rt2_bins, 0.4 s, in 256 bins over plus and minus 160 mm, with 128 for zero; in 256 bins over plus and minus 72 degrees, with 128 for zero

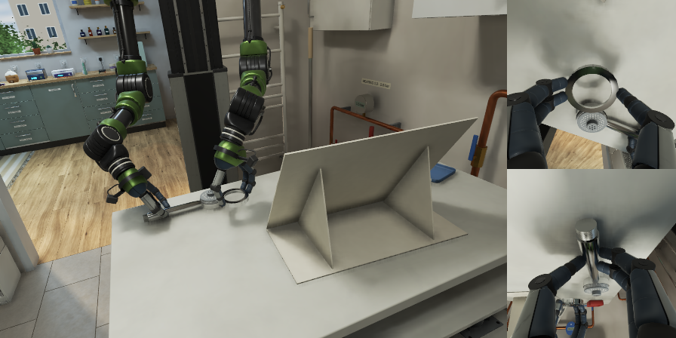R 541 -187 23, -6 47 -88, -99 -14 0, 15, tips 0 -17 145, 12 17 146, -12 14 145. L 594 10 61, 0 0 -100, 53 -85 0, 69, tips 0 45 145, 12 -41 142, -12 -41 143. Base. Camera 1327 -82 480, -89 18 -43, 23 97 -8

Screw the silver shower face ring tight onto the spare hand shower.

0 128 128 128 128 128 128 254 128 128 128 128 128 128 128 128 128 87 96 132 128 129 127 145 128 128 128 128 128 128 128 128 128 128 128 128
